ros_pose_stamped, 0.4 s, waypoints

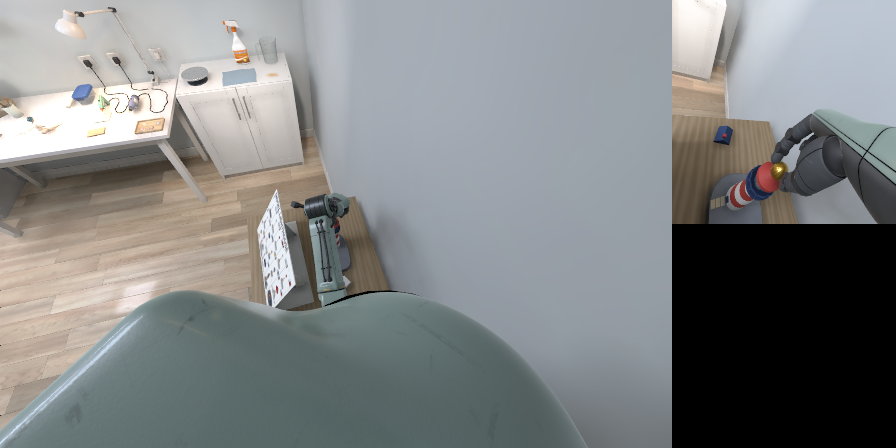R 513 351 1007, 0 0 -100, 99 14 0, 0, tips 5 44 149, 34 70 150, 9 54 83, -13 50 74. Base. Head 35 58. Camera 86 40 1803, 44 30 -85, 57 -82 0
pose: {position: {x: 0.5133, y: 0.3509, z: 1.0073}, orientation: {x: -0.657, y: -0.754, z: -0.002, w: 0.001}}
gripper: {position: 0.0000}
thumb: {thumb_x: 0.0055, thumb_y: 0.0440, thumb_z: 0.1488}
index: {index_x: 0.0343, index_y: 0.0702, index_z: 0.1500}
middle: {middle_x: 0.0086, middle_y: 0.0535, middle_z: 0.0834}
ring: {ring_x: -0.0134, ring_y: 0.0497, ring_z: 0.0744}
base: {forward: 0.0000, left: 0.0000, turn_left: 0.000}
head: {pan: 0.610, tilt: 1.011}

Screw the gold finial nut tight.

pose: {position: {x: 0.5133, y: 0.3510, z: 1.0062}, orientation: {x: -0.657, y: -0.754, z: -0.001, w: 0.001}}
thumb: {thumb_x: 0.0212, thumb_y: 0.0534, thumb_z: 0.1450}
index: {index_x: 0.0266, index_y: 0.0610, index_z: 0.1452}
middle: {middle_x: 0.0086, middle_y: 0.0535, middle_z: 0.0826}
ring: {ring_x: -0.0134, ring_y: 0.0493, ring_z: 0.0737}
base: {forward: -0.0001, left: 0.0000, turn_left: 0.000}
head: {pan: 0.609, tilt: 1.011}
